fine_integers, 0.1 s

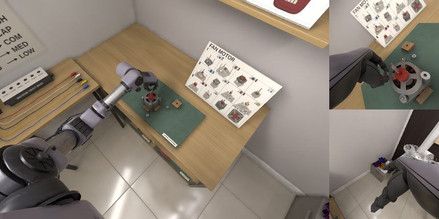R 402 -363 246, 31 13 -94, 38 -92 0, 96, tips 15 -12 123, 26 105 124, 5 106 125, -16 106 122, -40 102 103. L 520 442 101, -1 0 -100, -96 28 1, 0, tips 14 -37 123, 21 -56 124, 5 -43 71, -11 -40 62, -27 -38 56. Base. Head 43 63. Camera 206 43 833, 33 31 -89, 68 -73 0
40209,-36264,24647,-29684,-5933,-5166,9600,1502,-1198,12309,2592,10542,12444,500,10618,12530,-1610,10618,12174,-3972,10202,10319,52000,44209,10145,18836,-25088,-50,0,1407,-3699,12267,2126,-5597,12381,500,-4345,7056,-1139,-4009,6209,-2716,-3785,5607,0,0,0,7542,11011

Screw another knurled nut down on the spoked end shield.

40259,-36207,24650,-29686,-5929,-5171,9600,1500,-1193,12310,2592,10539,12445,500,10616,12531,-1610,10615,12175,-3972,10200,10320,52226,44345,10275,13227,-28472,-22,0,1785,-5760,11482,1925,-3696,11482,500,-4344,6837,-1138,-4009,5938,-2716,-3787,5436,5,9,2,7540,11012
